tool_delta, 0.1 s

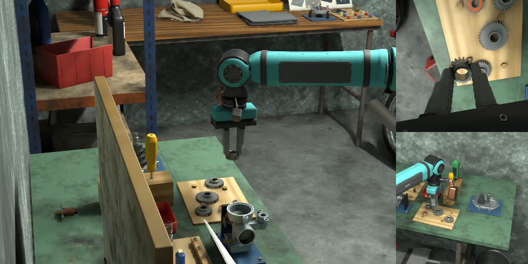R 95 725 1577, 0 100 0, -97 0 -25, 24. Base. Camera 1730, 0 39 92, 100 0 0

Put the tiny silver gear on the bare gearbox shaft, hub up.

R501499499500500500476 B516492500
